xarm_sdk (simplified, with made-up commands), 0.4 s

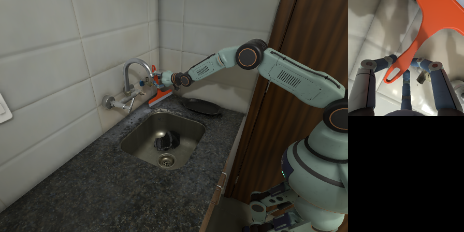R 817 -294 996, 90 -31 -29, 32 95 0, 31, tips 0 -31 147, 14 10 145, -18 12 144. Camera 370 712 1480, 25 -78 -57, -95 -32 2
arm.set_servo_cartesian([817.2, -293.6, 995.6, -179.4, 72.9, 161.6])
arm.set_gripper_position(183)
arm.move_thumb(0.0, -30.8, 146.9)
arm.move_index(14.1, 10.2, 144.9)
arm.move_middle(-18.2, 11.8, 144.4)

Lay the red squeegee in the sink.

arm.set_servo_cartesian([752.9, -258.8, 1028.3, -178.8, 67.6, 162.3])
arm.set_gripper_position(95)
arm.move_thumb(0.0, -14.7, 141.4)
arm.move_index(9.1, -2.9, 139.9)
arm.move_middle(-16.4, 2.5, 142.4)
